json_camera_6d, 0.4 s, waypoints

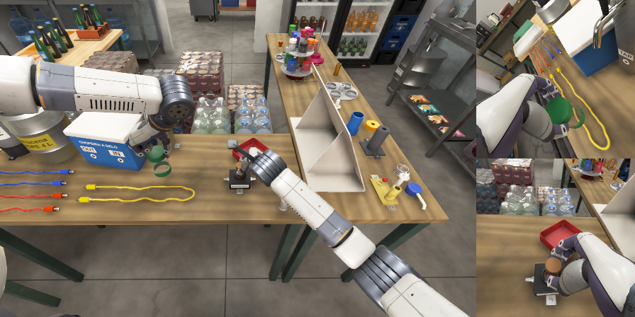R 9 33 752, -46 46 76, 37 -68 63, 22, tips 15 29 124, 25 65 125, 5 65 124, -10 40 61, -21 40 55. L -233 -16 627, 0 67 74, 99 10 -9, 46, tips 15 -15 124, 24 -76 125, 6 -76 125, -10 -43 56, -22 -42 51. Base. Head 10 48. Camera 661, 0 -67 -74
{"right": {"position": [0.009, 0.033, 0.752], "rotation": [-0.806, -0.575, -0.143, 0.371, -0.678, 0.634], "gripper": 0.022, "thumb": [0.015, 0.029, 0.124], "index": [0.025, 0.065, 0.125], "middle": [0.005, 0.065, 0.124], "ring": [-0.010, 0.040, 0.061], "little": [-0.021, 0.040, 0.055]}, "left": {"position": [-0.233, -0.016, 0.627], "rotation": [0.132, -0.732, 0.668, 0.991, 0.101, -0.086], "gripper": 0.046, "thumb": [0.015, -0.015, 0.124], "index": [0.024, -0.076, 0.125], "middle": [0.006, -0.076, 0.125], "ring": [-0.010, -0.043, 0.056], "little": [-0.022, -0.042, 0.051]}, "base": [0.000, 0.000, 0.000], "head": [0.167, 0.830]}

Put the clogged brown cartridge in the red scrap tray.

{"right": {"position": [0.013, 0.003, 0.735], "rotation": [-0.800, -0.582, -0.146, 0.379, -0.679, 0.629], "gripper": 0.007, "thumb": [0.019, 0.060, 0.111], "index": [0.022, 0.049, 0.119], "middle": [0.005, 0.050, 0.118], "ring": [-0.010, 0.041, 0.058], "little": [-0.021, 0.041, 0.052]}, "left": {"position": [-0.233, -0.016, 0.626], "rotation": [0.132, -0.733, 0.667, 0.991, 0.101, -0.085], "gripper": 0.031, "thumb": [0.016, -0.028, 0.122], "index": [0.024, -0.069, 0.124], "middle": [0.006, -0.070, 0.124], "ring": [-0.010, -0.043, 0.056], "little": [-0.021, -0.041, 0.052]}, "base": [0.000, 0.000, 0.000], "head": [0.167, 0.830]}
